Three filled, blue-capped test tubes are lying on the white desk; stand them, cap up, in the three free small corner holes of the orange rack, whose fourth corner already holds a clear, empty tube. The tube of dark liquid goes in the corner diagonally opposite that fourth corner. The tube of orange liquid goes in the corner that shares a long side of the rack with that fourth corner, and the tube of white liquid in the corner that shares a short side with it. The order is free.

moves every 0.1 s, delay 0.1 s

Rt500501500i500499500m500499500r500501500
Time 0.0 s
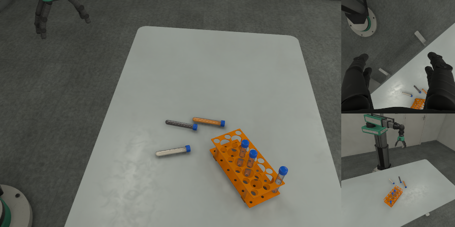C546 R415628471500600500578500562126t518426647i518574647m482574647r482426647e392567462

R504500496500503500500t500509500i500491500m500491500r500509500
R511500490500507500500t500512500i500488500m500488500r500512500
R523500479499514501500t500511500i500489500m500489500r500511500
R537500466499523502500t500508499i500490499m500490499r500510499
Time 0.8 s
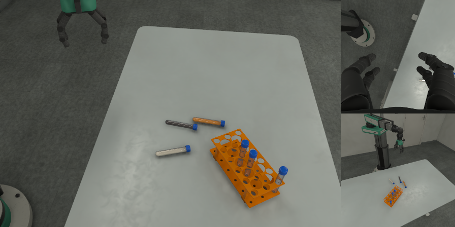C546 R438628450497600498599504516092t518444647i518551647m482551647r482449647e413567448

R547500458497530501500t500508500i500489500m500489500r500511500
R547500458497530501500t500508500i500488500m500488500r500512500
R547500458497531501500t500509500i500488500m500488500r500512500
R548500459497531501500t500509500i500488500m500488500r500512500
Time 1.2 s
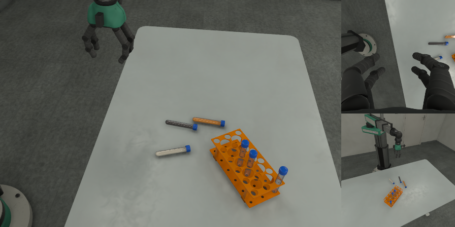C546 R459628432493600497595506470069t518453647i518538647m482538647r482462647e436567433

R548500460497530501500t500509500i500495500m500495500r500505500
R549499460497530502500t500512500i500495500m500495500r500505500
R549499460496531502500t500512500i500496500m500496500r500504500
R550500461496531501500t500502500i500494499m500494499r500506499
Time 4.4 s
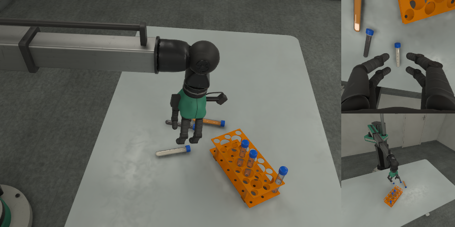C546 R508666393485599497521500402036t518474646i518526646m482526646r482474646e492604397

R500521500e502521500
R500515500e501515500
hold
hold
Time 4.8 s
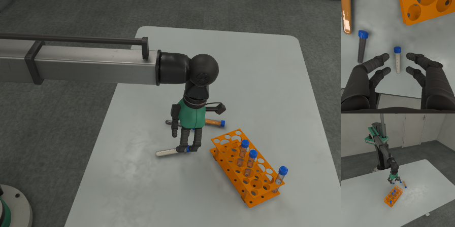C546 R508674393485599496521500402036t518474646i518526646m482526646r482474646e493613397

hold
hold
hold
R500504500e500504499
R500512500e500512499
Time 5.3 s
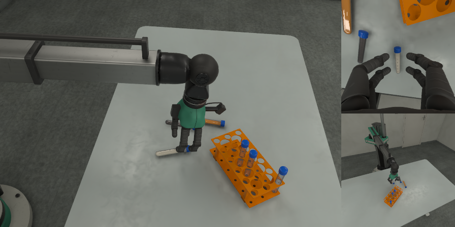C546 R508674393485599496521500402036t518474646i518526646m482526646r482474646e493613397

R500519500e500518499
R500520500e500520500
R500516500e500516500
hold
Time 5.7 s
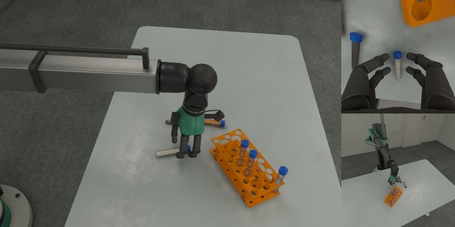C546 R508681393485599496521500402036t518474646i518526646m482526646r482474646e492620397

hold
R500499500
hold
hold
Rt500504500i500495500m500495500r500505500
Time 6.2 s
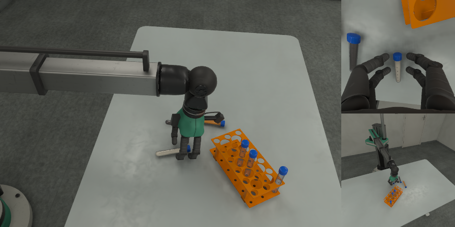C546 R508682393485599496521500402036t518474646i518526646m482526646r482474646e493621397

hold
Rt500504500
Rt500504500i500495500m500495500r500505500
Rt500504500i500495500m500495500r500504500
Rt500504500r500504500
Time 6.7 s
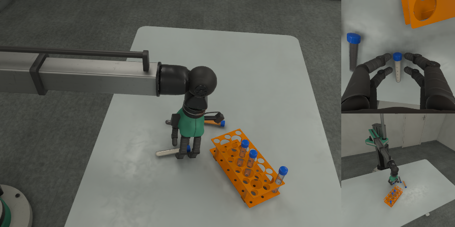C546 R508682393485599496521500402027t518478646i518521646m482521646r482479646e493621397

Rt500504500i500495500m500495500r500505500
Rt500504500i500495500m500495500
Rt500504500r500505500
Rt500499500i500501500m500495500r500505500
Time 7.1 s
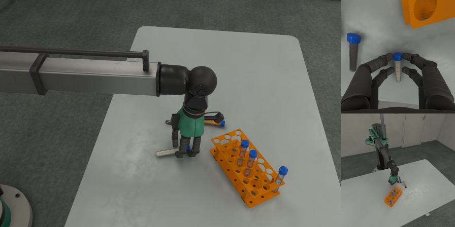C546 R508682393485599496521500402018t518483646i518516647m482515646r482484646e493621397

Rm500495500r500505500
Ri500500499m500495500r500505500
Rt500503500i500495499m500497499r500503499
Rt500507498i500489497m500492496r500509496
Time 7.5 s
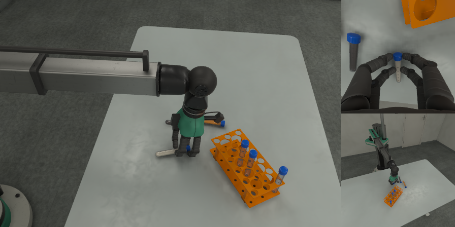C546 R508682393485599496521500402019t518482647i518517647m482512647r482488647e493621397

Ri500490497
Rt500507497i500490496m500491496r500510496
Rt500507497i500489496m500491496r500510496
Rt500508497i500488495m500490496r500511495
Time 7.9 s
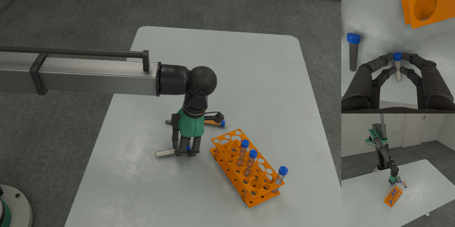C546 R508682393485599496521500402016t518484646i518515647m482510646r482489646e493621397

Rt500509496i500486494m500489495r500513494
R500499500t500510497i500485494m500487495r500514494
R500493500t500511496i500484493m500486494r500515493e500493499
R500484500t500512495i500482492m500485493r500515493e500485499
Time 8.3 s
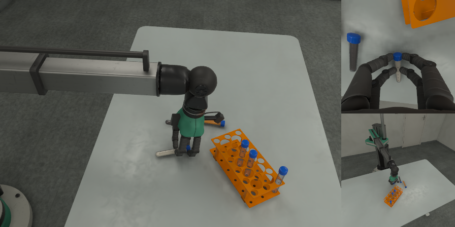C546 R508682393484599496521500402015t518484646i518515646m482510646r482489646e493621397

R500477500e501479500
R500473500t500514494i500480491m500484492r500516492e502478500
R500472500e502478500
R500472500e502478500
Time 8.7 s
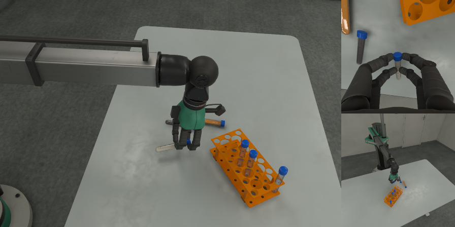C546 R508674393484599496521500402014t518484646i518514646m482509646r482490646e493613397

R500474500e500479499
R500481500e498480499
R500490500
hold
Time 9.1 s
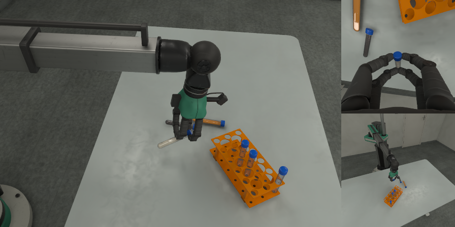C546 R508664393484599496521500402014t518484646i518514646m482505644r482494644e493603397

hold
hold
hold
hold
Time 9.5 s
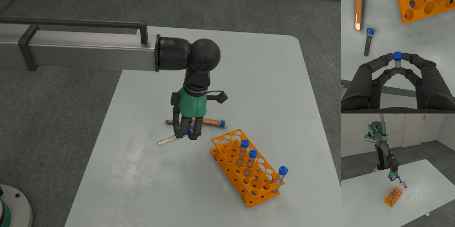C546 R508664393485599496521500402014t518484646i518514646m482505644r482494644e492603397

hold
hold
hold
hold
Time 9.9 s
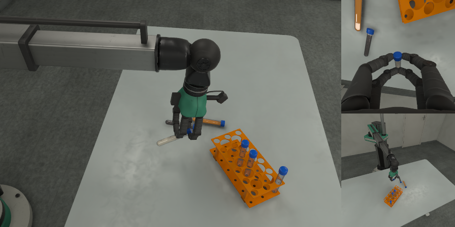C546 R508664393485599496521500402014t518484646i518514646m482505644r482494644e492603397

hold
hold
hold
hold
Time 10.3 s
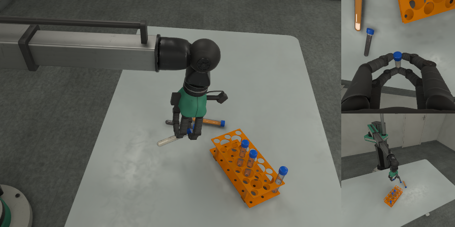C546 R508664393485599496521500402014t518484646i518514646m482505644r482494644e492603397

hold
R503501497500501497500
R507502492500502492500
R512502484499504485500
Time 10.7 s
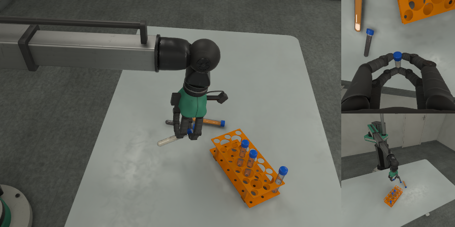C546 R509664393486599496520499402014t518484646i518514646m482505644r482494644e492603397

R517500477498506478500
R522495472498508473500
R526488469499509470500
R528481467499509468500
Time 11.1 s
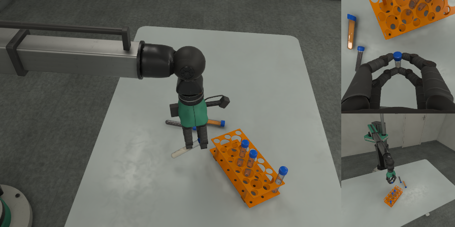C546 R517663384516599495510493401014t518484646i518514646m482505644r482494644e482603390

R528474468499508468500
R528468468499508469500
R528464469499507470500
R528460470499507470500
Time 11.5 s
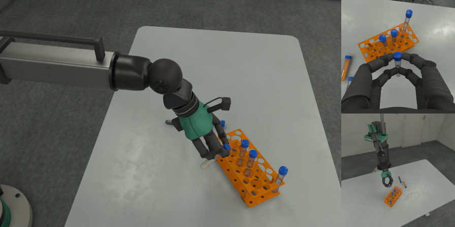C546 R531653369558581489494492401014t518484646i518514646m482505644r482494644e471603380

R527457472499506471500
R525459476499505475500
R521464479500504479500
R515473485500503485500
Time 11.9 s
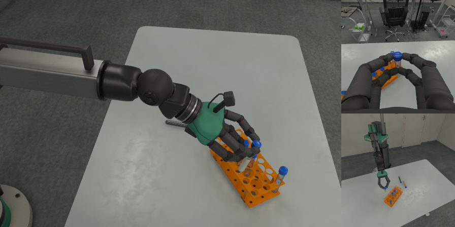C546 R543635357584552483482496402014t518484646i518514646m482505644r482494644e467603373

R509483491500502490500
R504491496
hold
hold
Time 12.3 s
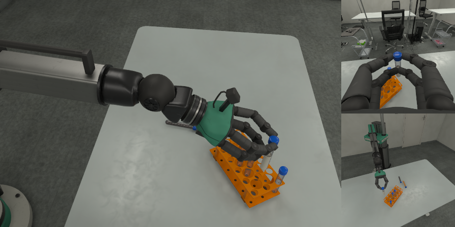C546 R548627352590538480479500402014t518484646i518514646m482505644r482494644e468603370

hold
hold
R500503501e500504500
R500509501e500510500
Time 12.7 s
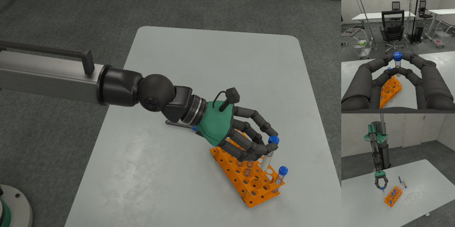C546 R548626352590538480479500402014t518484646i518514646m482505644r482494644e468603370

R501516500e500516500
R501522500e501520499
R500527500e501522499
R500528500e501522499
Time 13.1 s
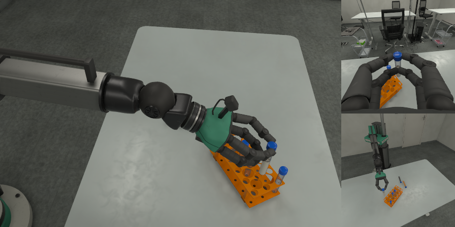C546 R548633353590538480479500402014t518484646i518514646m482505644r482494644e468609370

R500526500e501522499
R500524500e500522500
R500524500e500522500
R500525500e500521500
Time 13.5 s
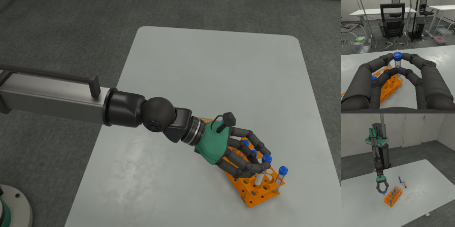C546 R548644353590540480479500402014t518484646i518514646m482505644r482494644e468619370

R500525500e500521500
R500524500e500522500
R500524500e500522500
R500524500e500522500
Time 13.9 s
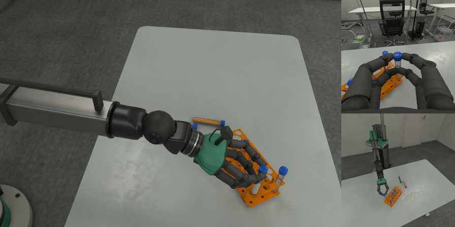C546 R548654353590540480479500402014t518484646i518514646m482505644r482494644e468629370

R500522500e499521500
R500518500e498522500
R500512500e498515500
hold
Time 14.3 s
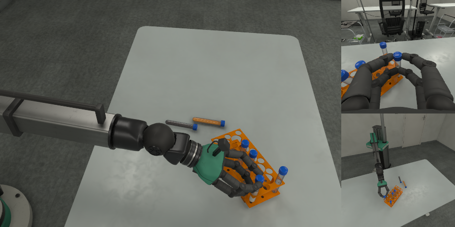C546 R548663352590538480479500402014t518484646i518514646m482505644r482494644e468639370

hold
hold
hold
R498500500t500509496i500486494m500491496r500509496
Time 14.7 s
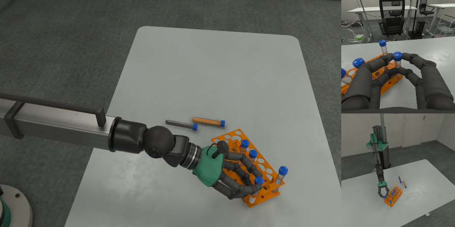C546 R548664352590538480479500402014t518484646i518514646m482505644r482494644e468640370

R497500500t500503499i500496499m500497499r500503499
Rt500499500i500501500m500501500r500499500
Rt500498500i500502500m500502500r500498500
Rt500497500i500503500m500503500r500497500
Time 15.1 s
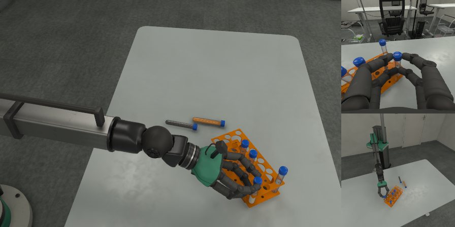C546 R547664352590538480479500402016t518483646i518516647m482506644r482493644e467640370

Rt500496500i500504500m500505500r500495500
Rt500493500i500507500m500513501r500488501
Rt500496500i500505500m500513502r500488502
Rm500511502r500490502
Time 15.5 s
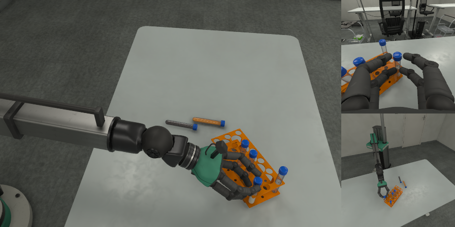C546 R547664352590538480479500402025t518478646i518520647m482511645r482488644e467640370

Rm500506501r500494501
Ri500501500
Rm500502500
hold
